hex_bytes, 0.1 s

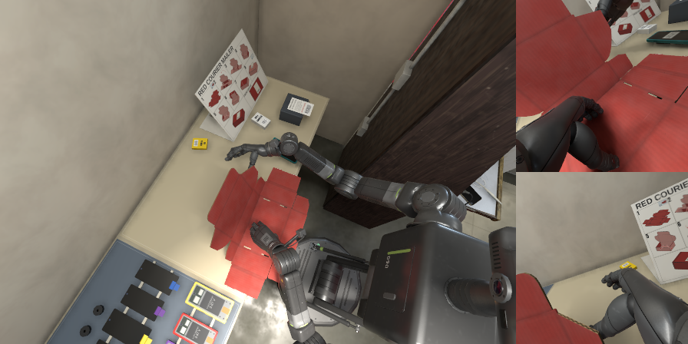R -61 868 387, -59 50 -64, -74 0 68, 96, tips 19 -9 124, 21 102 125, 4 103 125, -12 103 122, -27 99 105. L 62 995 148, 10 98 18, 74 5 -67, 81, tips 15 1 124, 21 -95 125, 4 -95 125, -12 -96 122, -28 -96 107. Base. Camera 1873, 2 92 39, 100 -2 0

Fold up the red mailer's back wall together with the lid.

7888B187A7EE8017D30EF80382F80E7FF7E58108008008008007EF800800800800800800800800800800280800800800800800800800800800800800800800800800800800800
